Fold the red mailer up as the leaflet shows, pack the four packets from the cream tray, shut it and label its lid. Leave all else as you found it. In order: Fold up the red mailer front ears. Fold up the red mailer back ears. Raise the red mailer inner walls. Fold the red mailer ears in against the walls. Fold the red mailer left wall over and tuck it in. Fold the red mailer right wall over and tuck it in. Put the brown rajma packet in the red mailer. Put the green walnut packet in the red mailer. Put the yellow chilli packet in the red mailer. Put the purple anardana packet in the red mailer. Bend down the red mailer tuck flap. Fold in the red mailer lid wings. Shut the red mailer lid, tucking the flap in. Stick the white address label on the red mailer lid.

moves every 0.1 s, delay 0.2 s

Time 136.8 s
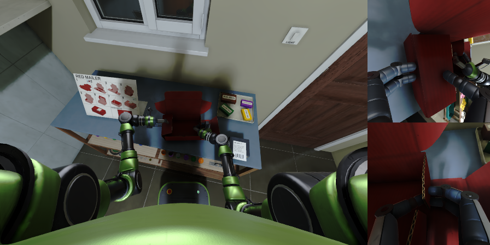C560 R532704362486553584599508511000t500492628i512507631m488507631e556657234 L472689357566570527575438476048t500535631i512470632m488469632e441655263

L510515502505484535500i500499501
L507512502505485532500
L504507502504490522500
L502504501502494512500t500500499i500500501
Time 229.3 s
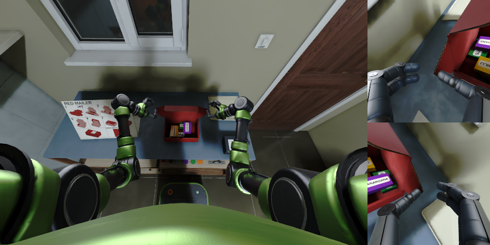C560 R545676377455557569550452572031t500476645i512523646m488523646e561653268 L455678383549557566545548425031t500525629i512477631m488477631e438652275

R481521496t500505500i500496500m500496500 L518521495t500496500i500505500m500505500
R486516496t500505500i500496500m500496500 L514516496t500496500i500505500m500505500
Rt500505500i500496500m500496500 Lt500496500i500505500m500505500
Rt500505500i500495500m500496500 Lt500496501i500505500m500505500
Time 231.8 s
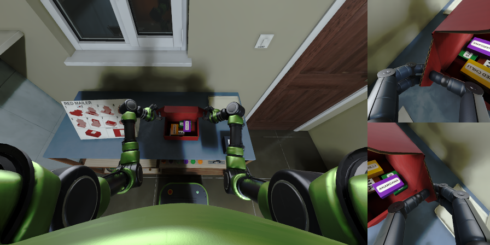C560 R538683373464563568563463568000t500494643i512508645m488510646e558655263 L461685378540564565559537428000t500508627i512493629m488492629e441654270

R483500484480529522500 L515501484480472479500
R482501487483529524500 L517501486483472477500
R481501489488529526500 L518501488487471476500
R481501491492531525500 L519501490490470476500
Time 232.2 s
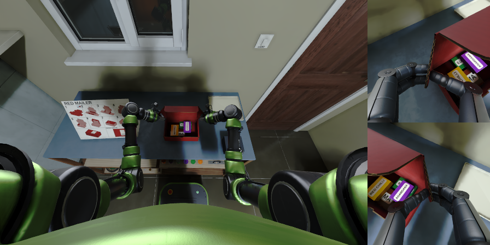C560 R534683368471573562586492550000t500494643i512507645m488509645e557656258 L465686373534573560582508444000t500508627i512494629m488493629e443655265

R480502493496534522500 L519502493495468479500
R480503494501535518500 L518503495499466483500
R483509488511528514500 L515507490509472486500
R488516479522519510500 L511513482519479489500t500488492i500510495
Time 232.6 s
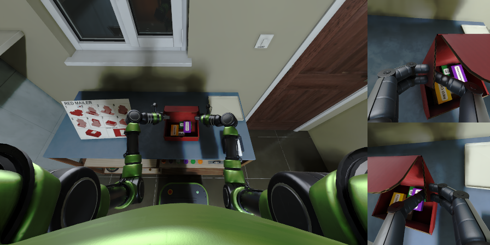C560 R528683367475571565597518517000t500493644i512507644m488508644e556657249 L470686371530571563595483475000t500510629i512493629m488493629e444656256

R495525471529508505500i500487495m500487495 L505520474528490492500
R501531467533501502500 L501526470533498496500
R504537467535496498500 L498533470536504499500
R506541471535493496500 L496537472537507502500
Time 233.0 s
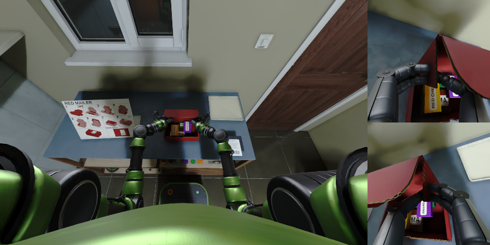C560 R524687362483553583596526504000t500492644i512507644m488507644e557656232 L473689367523554581596474490001t500510629i512493628m488492629e446657240

R506541476534493495500 L496538477536508503500
R505538482532494495500 L496535483533507503500
R503527489523496497500 L497525489524504502500t500487491i500509497
R502515494514498498500 L498515494
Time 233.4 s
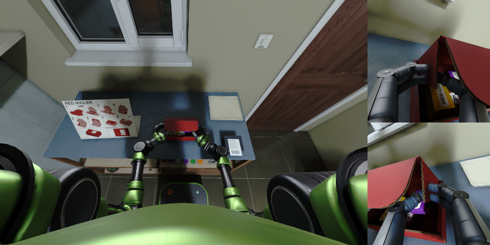C560 R525699353477520595596518519000t500492644i512507644m488508645e557655225 L472699359529520593595482474001t500510629i512493628m488492629e447656233

hold
hold
Rt500520489i500489495m500486493
hold
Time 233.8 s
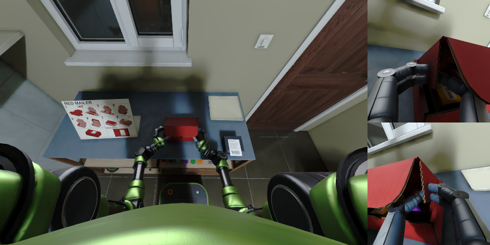C560 R526703351476505597596512523000t500492644i512506644m488508645e556656228 L471703356531505595595487470001t500510629i512493628m488492629e447657236

L500500499500500500500
hold
R500500499
hold
L500499499500500500500
Lt500487489i500508497
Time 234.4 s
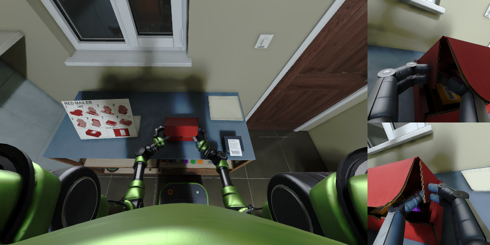C560 R526703351476505597596512524000t500492644i512506644m488508645e556656228 L471703356530505595595488470000t500510629i512493629m488492630e447657236

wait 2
Ri500490496
L500500499499501500500t500493495i500504499m500506497
L501501499498502500500t500500501i500501500m500501500
L501502499t500501500i500499500m500499500
L501502499500502500500t500503500i500497500m500497500
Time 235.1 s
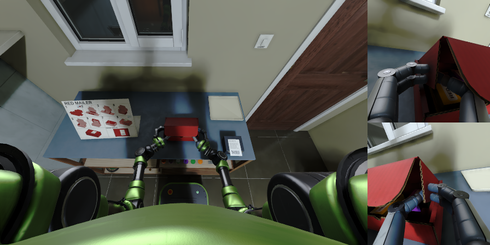C560 R526703351476505597596512524000t500492644i512506644m488508645e556656228 L471703356530505595595488471001t500510629i512493629m488492630e447657236

L500501493501501499500t500504499i500496500m500496500
L499499481t500508500i500490501m500491500
L495497473498501502500t500515500i500483501m500483500
L488495471492502506500t500520503i500479504m500475502
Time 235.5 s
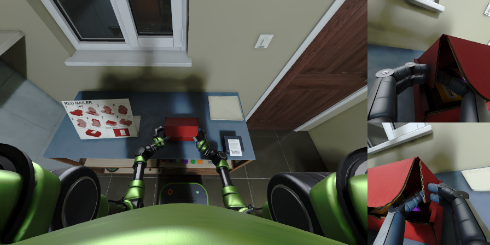C560 R526703351476505597596512524000t500492644i512506644m488508645e556656228 L471704356532506595594488469007t500514629i512491629m488489630e447657236

L480493479484504511500i500483504m500483503
Rt500520488i500491497 L472491489476506516500i500489503
L468487497473507521500t500503501m500499501
L467481501473507526500
